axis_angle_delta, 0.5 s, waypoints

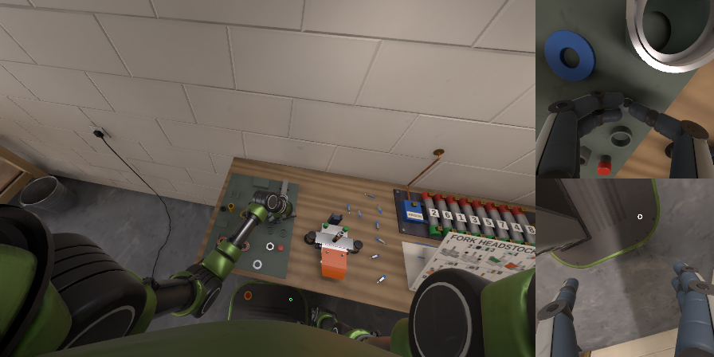R 32 -206 538, 8 -3 -100, 95 -29 9, 126, tips 0 -75 146, 12 74 147, -12 74 147. L 444 -27 835, 0 0 -100, 22 -97 0, 6, tips 0 13 129, 12 -10 131, -12 -10 130. Base. Camera 101 5 1726, 53 4 -84, 8 -100 0

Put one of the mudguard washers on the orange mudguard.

right position: 0.0 0.0 0.0; rotation: 0.86 -0.49 -0.15 0.1; thumb: 0.0 0.0 0.0
left position: -12.1 -12.0 7.5; rotation: -0.16 0.02 -0.99 14.1; gripper: 0.0; thumb: 0.0 -0.4 -0.2; index: 0.0 0.4 -0.2; middle: 0.0 0.4 -0.2
base: 0.0 0.0 0.0
